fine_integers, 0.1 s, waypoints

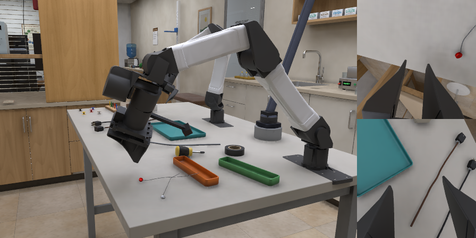R 320 -357 121, 56 38 -73, 83 -28 49, 75. L 542 194 52, 28 -45 -85, 32 88 -36, 30. Camera 702 933 307, -34 -92 -21, -94 34 1
31987,-35653,12146,21885,18346,11117,7500,54160,19395,5209,3619,27011,-6089,3009

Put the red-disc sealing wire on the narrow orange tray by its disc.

31986,-35653,12145,21885,18347,11117,7500,54566,23494,3940,3629,27002,-6086,3035
